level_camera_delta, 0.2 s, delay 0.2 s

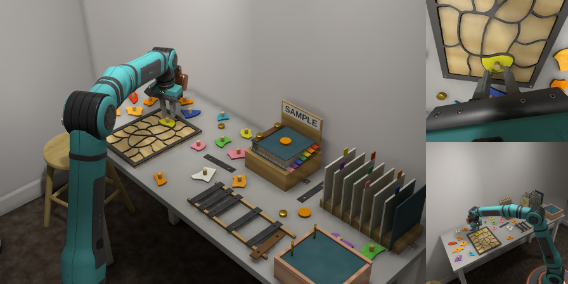R -209 1162 1815, 0 100 0, -89 0 45, 26. Base. Camera 1212, -2 58 81, 100 4 0

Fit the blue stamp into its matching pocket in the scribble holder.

R556483549499442500510
